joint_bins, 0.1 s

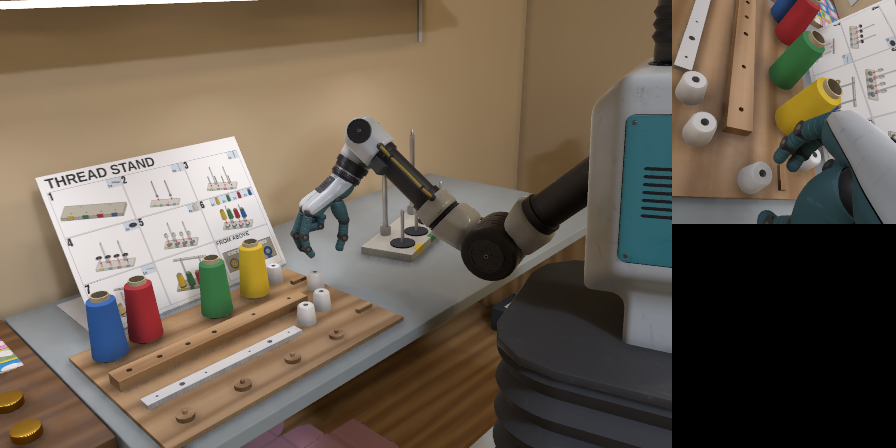R joints 42 2 91 31 -103 -37, 579 -162 87, -1 0 -100, 64 77 -1, 44, tips 15 17 124, 24 76 125, 6 77 125, -10 40 66, -21 39 60. Torso joints 332. Base. Camera -22 739 523, 50 -79 -34, -85 -52 -5

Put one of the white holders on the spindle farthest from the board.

129 126 123 128 129 123 118 128 128 128 128 128 128 128 128 128 128 128 128 128 128 128 128 128 128 128
